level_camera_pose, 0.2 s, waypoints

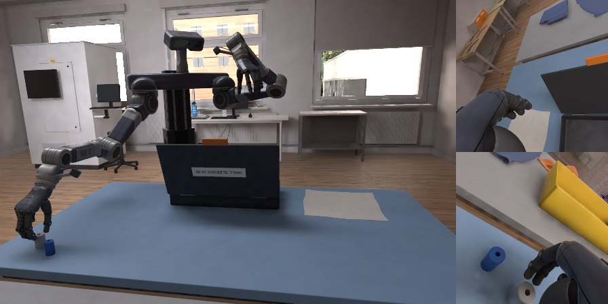R -590 419 861, 0 100 -1, -33 -1 -94, 32, tips 15 23 125, 24 71 125, 6 71 126, -10 40 66, -21 39 60. L 71 26 1279, 0 100 0, -41 0 91, 96, tips 15 12 123, 21 -106 124, 4 -106 125, -13 -107 122, -28 -104 102. Base. Camera 470, -1 21 98, 100 3 0
R353605465500600499467499406032t500500500i500500500m500500500r500500500l500500500 L518506570500600500459500591096t500500500i500500500m500500500r500500500l500500500 B500500500

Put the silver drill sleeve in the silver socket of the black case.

R353609465500600499467499406023t500505500i500495500m500494500
